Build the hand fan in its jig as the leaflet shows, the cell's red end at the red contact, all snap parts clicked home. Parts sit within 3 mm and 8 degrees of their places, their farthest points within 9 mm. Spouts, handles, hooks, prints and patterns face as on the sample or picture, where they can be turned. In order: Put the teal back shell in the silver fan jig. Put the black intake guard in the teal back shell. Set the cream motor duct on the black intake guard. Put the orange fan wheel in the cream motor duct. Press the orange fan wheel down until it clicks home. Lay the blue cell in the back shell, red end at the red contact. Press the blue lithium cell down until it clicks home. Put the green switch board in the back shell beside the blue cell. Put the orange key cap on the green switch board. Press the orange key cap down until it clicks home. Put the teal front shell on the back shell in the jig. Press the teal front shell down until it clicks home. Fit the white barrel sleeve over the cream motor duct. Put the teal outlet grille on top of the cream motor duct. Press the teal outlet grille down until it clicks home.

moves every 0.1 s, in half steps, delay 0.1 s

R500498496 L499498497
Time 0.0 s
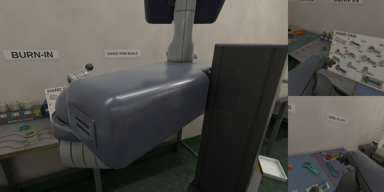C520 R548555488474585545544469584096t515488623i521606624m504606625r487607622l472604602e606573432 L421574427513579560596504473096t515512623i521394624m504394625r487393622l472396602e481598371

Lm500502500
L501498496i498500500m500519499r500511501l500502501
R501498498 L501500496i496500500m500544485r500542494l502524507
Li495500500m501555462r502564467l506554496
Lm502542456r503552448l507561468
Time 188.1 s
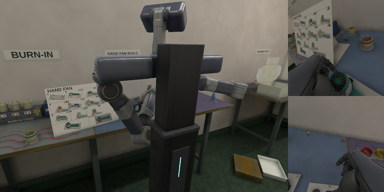C520 R549604535458590492483501598047t515504625i515589626m506544574r490540566l478539559e630564457 L480618500490594533599514490032t516487624i516424625m506455563r490457556l478458551e497615416

L499504502
hold
L498504499498500499500
hold
hold
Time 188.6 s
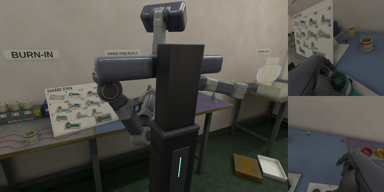C520 R549604535458590492483501598047t515504625i515589626m506544574r490540566l478539559e630564458 L480618500491594534599514490032t515486624i516424625m506455563r490457556l478458551e497615415

L501502498t500495500i500505500
L501500498t500499500i499500500
Lt500502500i500499500
L499500497t500503500i500497500
L499496497t500505500i500496500
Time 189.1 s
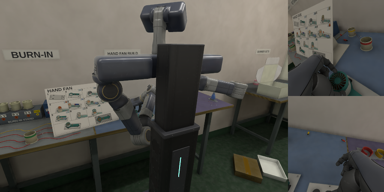C520 R549604535458590492483501598047t515504625i515589626m506544574r490540566l478539559e630564458 L481618500491594534599513490033t515487624i515423625m506455563r490457556l478458551e497615415

L499490497t500508500i500490500m500501503r500501502l500501501
L499488497t500505500i500490500m500501507r500504503l501502505
L499488497502500501500i500494500m500502507r500501505l500501503
L499492497m500501507r500501504l501502505
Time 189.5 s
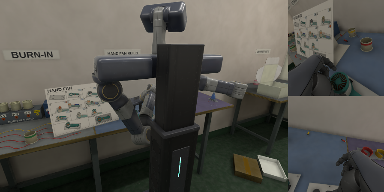C520 R549604535458590492483501598047t515504625i515589626m506544574r490540566l478539559e630564458 L481616500491594534599513490044t515494624i515413626m506456567r490460558l478460554e498614415

Lm500500505r500499505l500501504
hold
Lm500499502r500500503l500500502
Lt500495500i500504500r500501503l501500502
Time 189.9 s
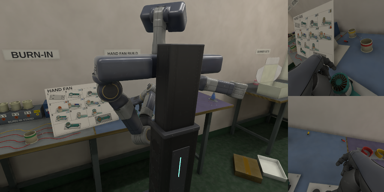C520 R549604535458590492483501598047t515504625i515589626m506544574r490540566l478539559e630564457 L481615500490593534599514490045t515494624i515412626m506457573r490459564l478461559e498614415

Lt500488500i500511500
Lt500488500i500511500
Lt500489500i500511500
Lt500499500i500503500l500500499
Lt500495499i500507499m500500498r500500498l500500498
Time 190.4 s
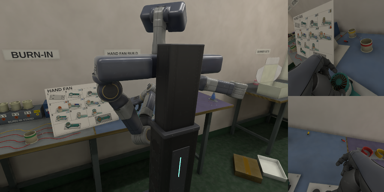C520 R549604535458590492483501598047t515504625i515589626m506544574r490540566l478539559e630564457 L481615500490593534599514490027t515482624i515424626m506456574r490460566l479461560e498614415

Lt500498500i500502500m500500501r499500500l500501500
Lt500497500m500500501l500500501
Lt500497500i500504500m500500501l500500501
Lt500491499i501511498m500500497r500499498l500500498
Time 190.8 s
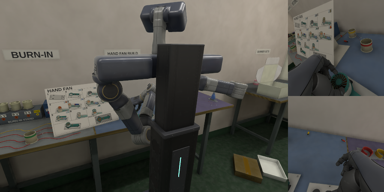C520 R549604535458590492483501598047t515504625i515589626m506544574r490540566l478539559e630564457 L481615500490593534599514490022t515479624i515428626m506456574r490460566l479461560e498614415

L498498499501500498500t500499500i499500500m500500501r501500500l501500500
L496498499500500496500i499496500m500500501
L494500498499500491500r500500501l500500501
L494502498500500489500t499501500
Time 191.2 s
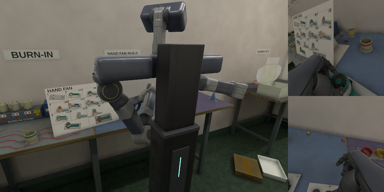C520 R549604535458590492483501598047t515504625i515589626m506544574r490540566l478539559e630564458 L480615500493594534599511490020t515478624i515430625m506457574r490460566l479461560e499614416

L494502498498500489500
L495500496499500487500
L495504496500500487500
L494512498500500494500
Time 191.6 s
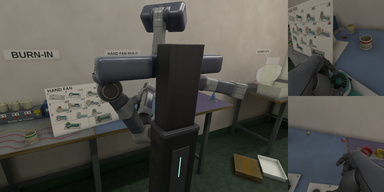C520 R549604535458590492483501598047t515504625i515589626m506544574r490540566l478539559e630564458 L480616500502594533599502490021t515479624i515428625m506456574r490460566l478461560e499614416

L496518499499500497500
L499526497i500499501
L499532497t500497500
L498532499t500492499i500504500m500500499r500500499l501500499
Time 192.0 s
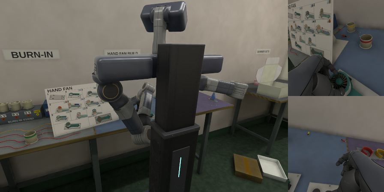C520 R549604535458590492482501598047t515504625i515589626m506544574r490540566l478539559e630564458 L480617500503594535600500490022t515481624i516430625m506456574r490460566l478461560e498614416

L499530502t500486498i500509499m500500497r500500497l501500497
L499520502t500483497i500511498
L499508502m500500497r500500497l501500497
L499498502m500500497r500500497l501499497
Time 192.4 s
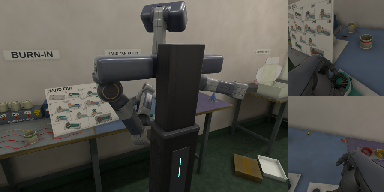C520 R549604535458590492483501598047t515504625i515589626m506544574r490540566l478539559e630564457 L480617500503594534599501490021t516480625i516431625m506456572r490460563l479461557e498614416

L496488500t500488497i500504499m500500497
L493488497t499502500i498489502m500501503r500500502l500500502
Lt499506501l500501503
Lt499507501i499491502
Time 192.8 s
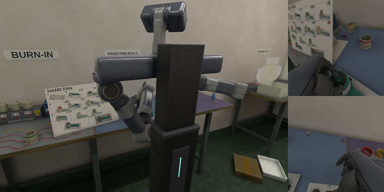C520 R549604535458590492483501598047t515504625i515589626m506544574r490540566l478539559e630564458 L480615500504594533599499490015t515475624i516434624m506457571r490460562l479461556e500613417

Lm500499502r500500502l500500502
Lt500501500r500500502
L499496497t500504500i500495500l500500502
R499498497 L499484497t501512500i500487500
L494466498t501516500i500484500
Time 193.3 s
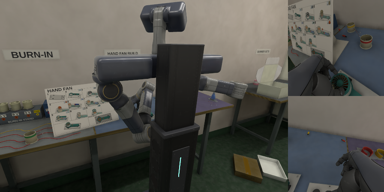C520 R549604535458590492482501598047t515504625i515589626m506544574r490540566l478539559e630564458 L479615500504594533599499490023t515480624i515427625m506457574r490460565l479461559e499613417

L485444499t500512500
L470428500i500494500
L444428500e533464544
L423438501t500501500e535458543
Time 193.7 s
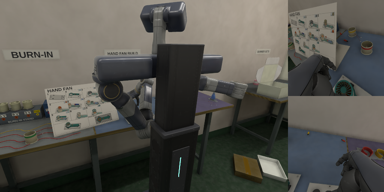C520 R549604535458590492483501598047t515504625i515589626m506544574r490540566l478539559e630564458 L475601500504594533599499490046t515495624i515411626m506457574r490460566l479461560e506607426

L415460500e517470541
L419480499e497486537
L441498499
L466506500
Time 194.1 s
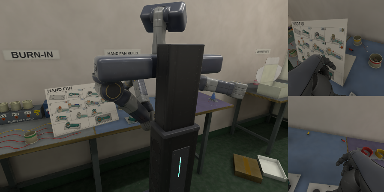C520 R549604535458590492483501598047t515504625i515589626m506544574r490540566l478539559e630564458 L459594501504594532599499490047t515496624i515411626m506457574r490460566l479461560e508602433

L485504499
hold
hold
hold
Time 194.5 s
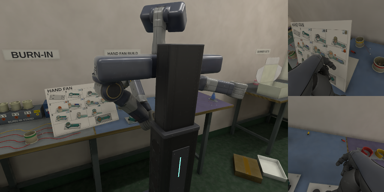C520 R549604535458590492483501598047t515504625i515589626m506544574r490540566l478539559e630564457 L454595501504594533599499490047t515496624i515411626m506456574r490460566l479461560e506603434

hold
hold
hold
hold
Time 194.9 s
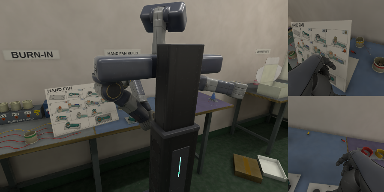C520 R549604535458590492483501598047t515504625i515589626m506544574r490540566l478539559e630564457 L454595501504594533599499490047t515496624i515411626m506456574r490460566l479461560e506603434

hold
hold
hold
hold
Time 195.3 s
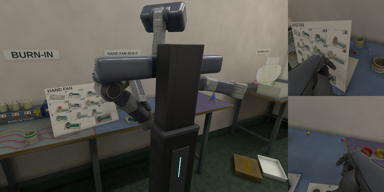C520 R549604535458590492483501598047t515504625i515589626m506544574r490540566l478539559e630564457 L455595501504594533599499490047t515496624i515411626m506456574r490460566l479461560e506603434

done
